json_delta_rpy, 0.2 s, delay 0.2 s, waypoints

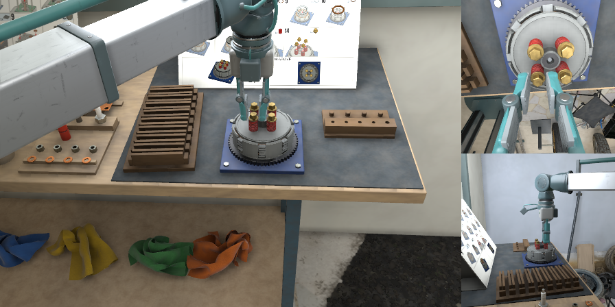R 643 -489 103, 0 0 -100, -4 -100 0, 20. Base. Camera -12 -528 581, 74 10 -66, 9 -99 -5

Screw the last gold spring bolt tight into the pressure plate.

{"arm": {"position": {"x": -0.3, "y": 0.0, "z": 0.2}, "rotation": {"roll": 0.0, "pitch": -0.3, "yaw": 60.6}}, "base": {"forward": -0.3, "left": 0.0, "turn_left": 0.0}}
